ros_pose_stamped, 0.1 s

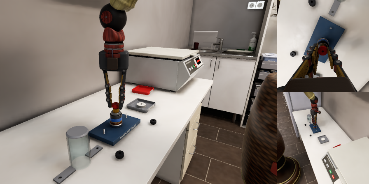R 458 -423 865, 0 0 -100, 90 -43 0, 26. Base. Camera 620 134 1112, -39 -86 -34, -91 40 2
pose: {position: {x: 0.4577, y: -0.4232, z: 0.8648}, orientation: {x: -0.844, y: -0.536, z: 0.001, w: 0.000}}
gripper: {position: 0.0259}
base: {forward: 0.0000, left: 0.0000, turn_left: 0.000}

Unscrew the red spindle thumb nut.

pose: {position: {x: 0.4580, y: -0.4228, z: 0.8659}, orientation: {x: -0.671, y: -0.742, z: 0.001, w: 0.001}}
gripper: {position: 0.0360}
